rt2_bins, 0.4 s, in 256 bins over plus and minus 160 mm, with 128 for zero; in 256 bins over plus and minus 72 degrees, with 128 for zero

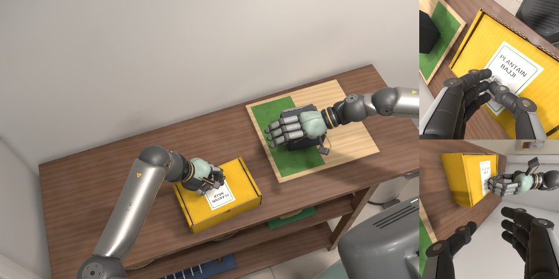R 522 -156 184, 36 83 -43, 1 46 89, 40, tips 0 -30 145, 23 28 146, 0 28 147, -23 28 147. L 548 45 99, -7 -50 -87, -39 81 -43, 0, tips 0 8 145, 23 -5 146, 0 -7 148, -23 -3 146. Base. Camera 70 283 1226, 46 -23 -86, -54 -84 -6

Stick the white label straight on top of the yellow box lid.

0 128 128 128 128 128 128 174 128 128 128 128 128 128 128 128 128 128 128 128 120 171 170 128 128 128 178 128 148 129 128 110 129 128 110 129 128 108 128 128 128 128
